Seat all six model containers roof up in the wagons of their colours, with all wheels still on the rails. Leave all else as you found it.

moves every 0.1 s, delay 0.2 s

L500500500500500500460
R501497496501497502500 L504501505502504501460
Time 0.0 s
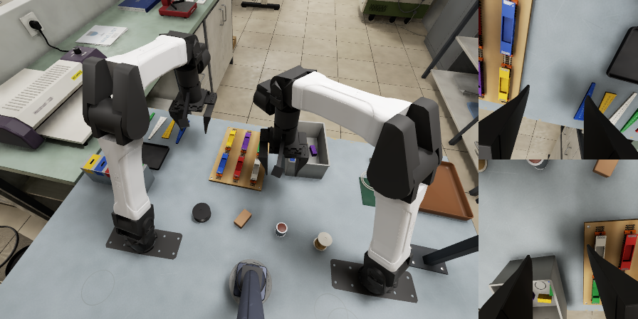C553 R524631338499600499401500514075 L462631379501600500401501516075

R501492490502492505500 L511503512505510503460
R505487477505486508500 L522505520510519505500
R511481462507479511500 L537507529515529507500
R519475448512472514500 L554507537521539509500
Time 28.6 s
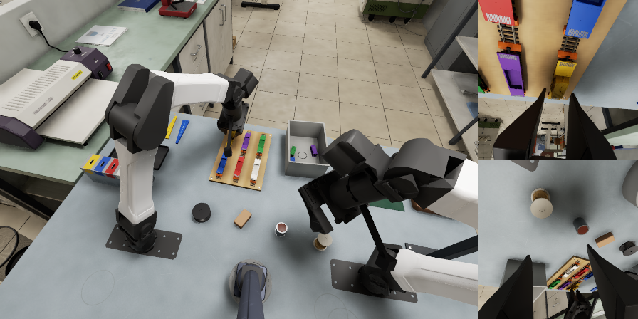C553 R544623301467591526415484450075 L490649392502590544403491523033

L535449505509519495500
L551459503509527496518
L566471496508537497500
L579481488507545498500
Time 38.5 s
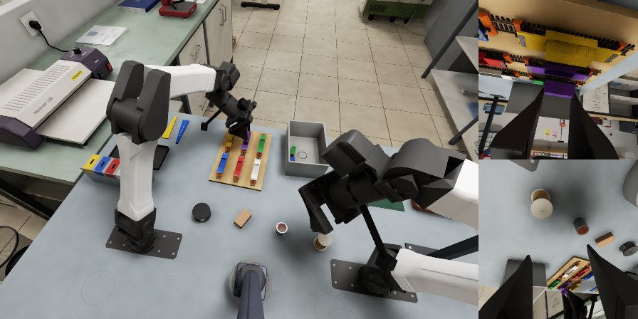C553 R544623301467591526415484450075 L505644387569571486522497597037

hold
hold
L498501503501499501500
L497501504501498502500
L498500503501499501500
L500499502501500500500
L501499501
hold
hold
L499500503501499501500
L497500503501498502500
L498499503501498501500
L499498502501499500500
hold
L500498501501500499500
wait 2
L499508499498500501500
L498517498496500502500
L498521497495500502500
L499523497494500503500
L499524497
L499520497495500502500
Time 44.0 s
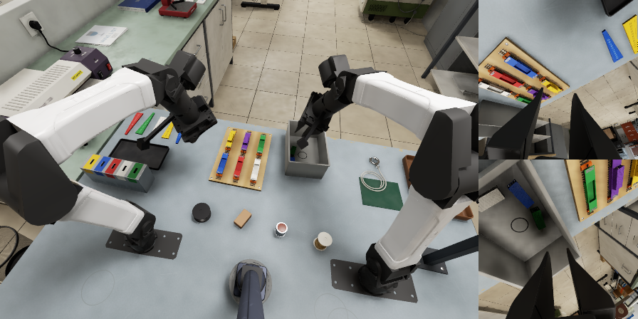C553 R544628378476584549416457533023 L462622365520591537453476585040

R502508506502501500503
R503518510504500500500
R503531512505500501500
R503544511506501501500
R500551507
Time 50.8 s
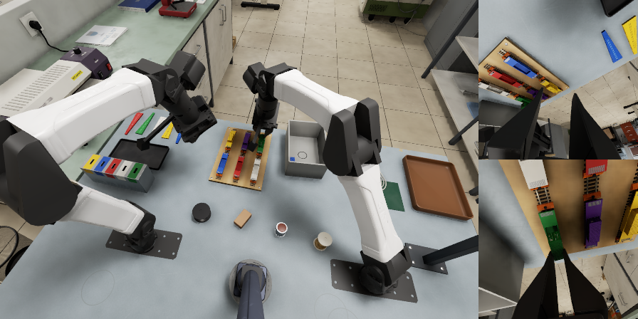C553 R514642385498592539404488523014 L462622366520591537452476585040

R500493504503499504500
R499490504504497507500
R499489504505497510500
R500488503505496512500
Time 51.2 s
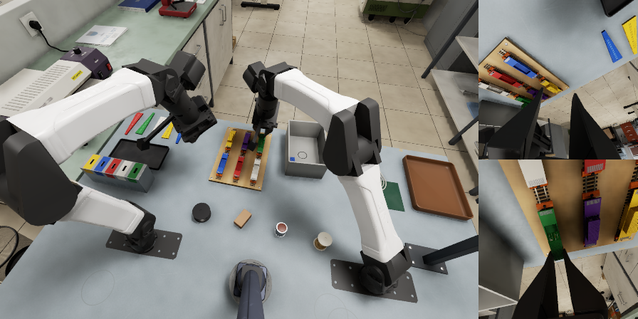C553 R513642386498592540404487523014 L462622366520591537452476585040

R500483505507497513500
R499482507508497512500
R499484506
R498488504505498507500
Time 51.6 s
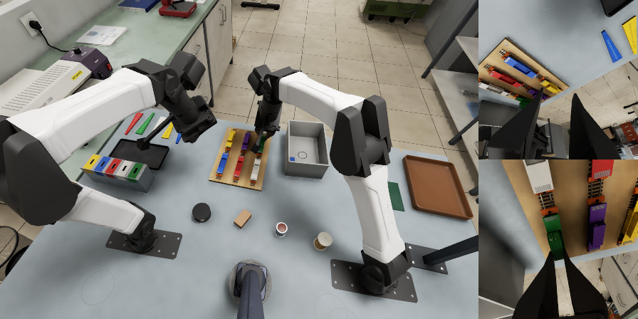C553 R515642385491591540404481522014 L462622365520591537452476585040

R497493503503499504500
R497496502502499502500
hold
R499496502501500501500
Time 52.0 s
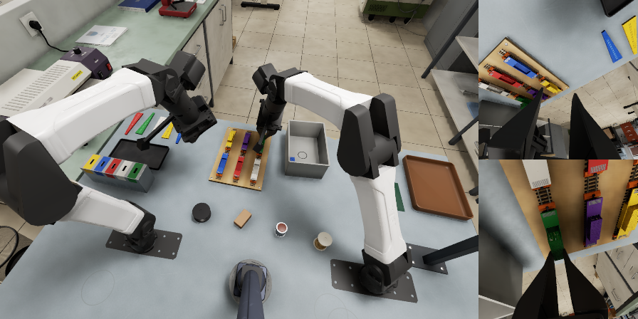C553 R515642385488590542405478521014 L462622365520591537452476585040

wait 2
R495495504502501504500
R492494505502501505500
R495495503502501504500
R498497501501501502500
R500497500501500501500
R501498500
hold
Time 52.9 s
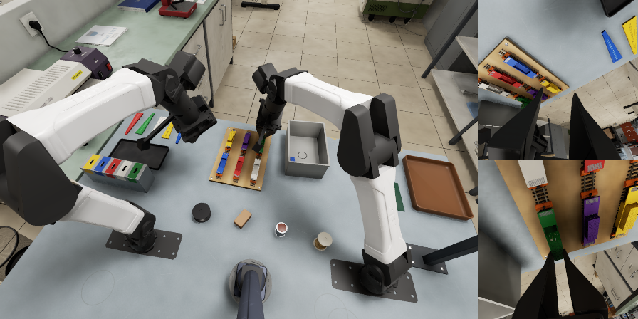C553 R514642385487590542405477521014 L462622365520591537452476585040

hold
R501509499498500499500
R501519498496500498500
R501523497
R502525497495500497500
R502525498
R502524498495500497500
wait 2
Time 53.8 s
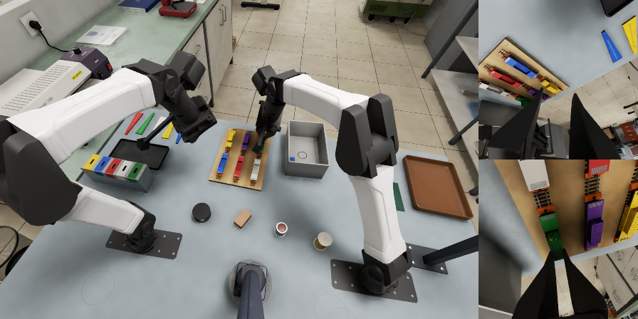C553 R514645385488591540405478521014 L462622365520591537452476585040

R501506501499500499500
R501501501500500500500
R500500501
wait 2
R500501501500500500519 L496498504498494499500
R501498501 L493499508493488498500
R502485500501499501500 L483499517488477497500
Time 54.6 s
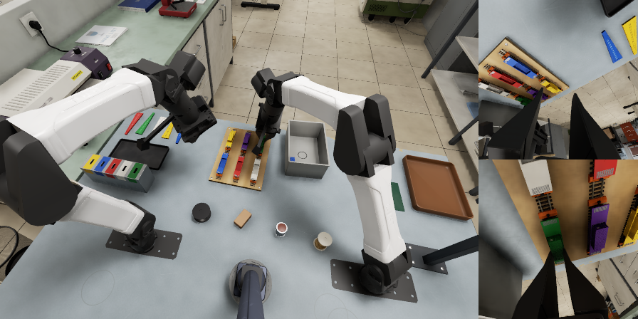C553 R514646385489591539405479521018 L462622365520591537452476585040

R504469498502498502500 L473500527483468497500
R509458494501496503500 L463501533481460498500
R516448489500494503500 L456503534481457499500
R526440487501491506500 L456504530482459501500
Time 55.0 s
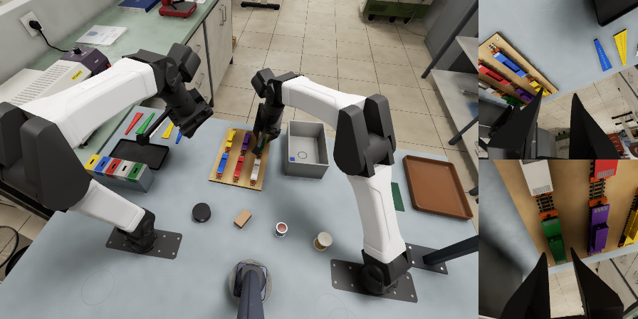C553 R515646384489592538404480521033 L457621373514593533435484575040

R537440485501488508496 L461505524485465501500
R550451478500485510500 L469504517488473501500
R561469468496482510496 L477503510491480501500
R562488461492482510500 L485501504
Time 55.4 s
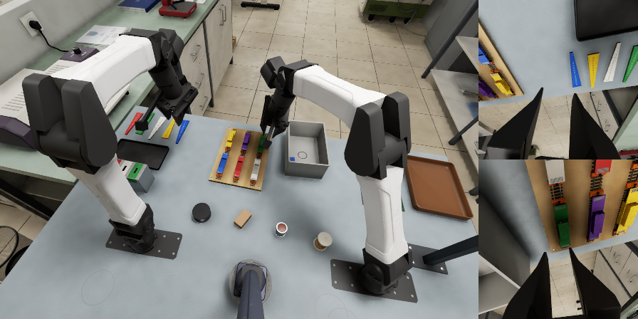C553 R520634383484591539404476516029 L447622382506597525416491554040

R553499462490482510500
R537501468491485509500
R523497473
R511494480
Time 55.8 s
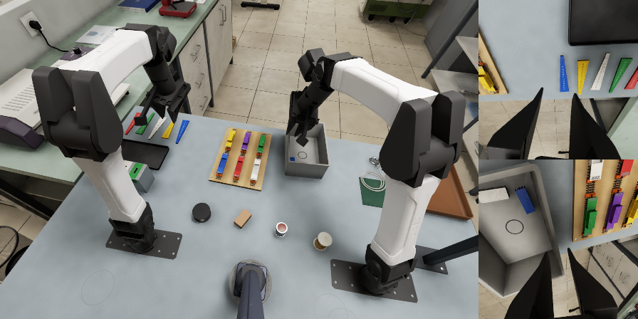C553 R540630376473591531405469508026 L442623383503598521410494543040

R503492485499494505497
R499492491500496503497
R497494496500498502500
hold
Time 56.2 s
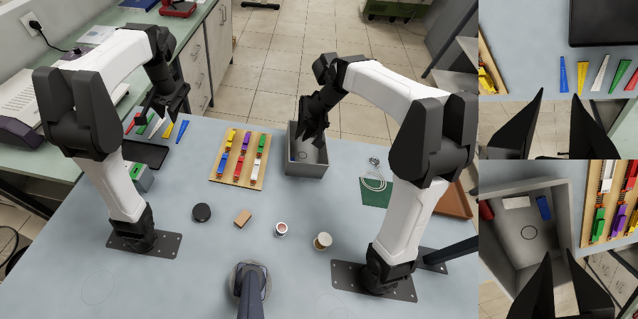C553 R543630373469591527406467503023 L442623383503598520410494543040

R498496498
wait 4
R497496507512503501500
R496498513522507501500
R496506508531510501500
R495513499535512501500
R493516497532510502500
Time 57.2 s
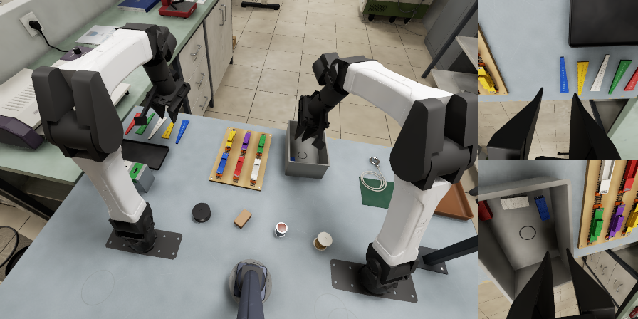C553 R542632372468590530406466503023 L442623383503598520410494543040

R493519497
R494523502518506502500
R495526505511505502500
R495525506507503501500
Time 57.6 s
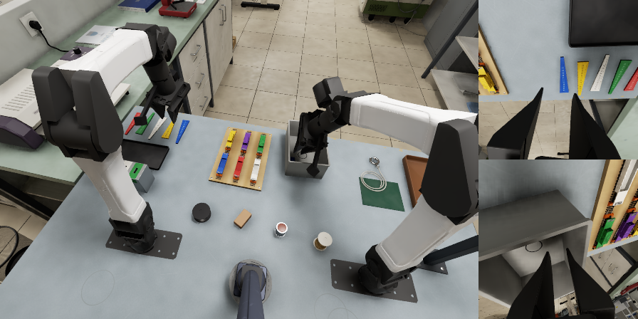C553 R542640365471583548406466502023 L442623383503598520410494543040

R495521506
R496519506
R498520504502501500500
R500519501
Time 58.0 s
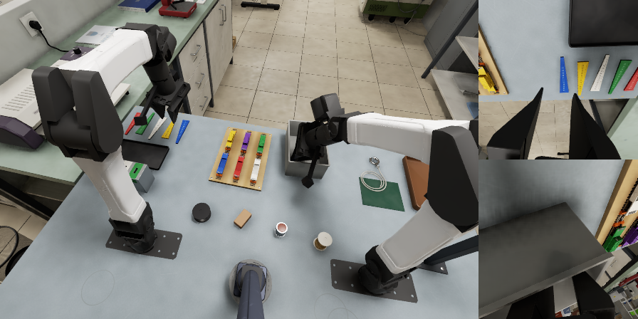C553 R541645366472579554406465502023 L442623383503598520410494543040

R501515499499501499500
R500508500
R499502501500501500500
R499501501
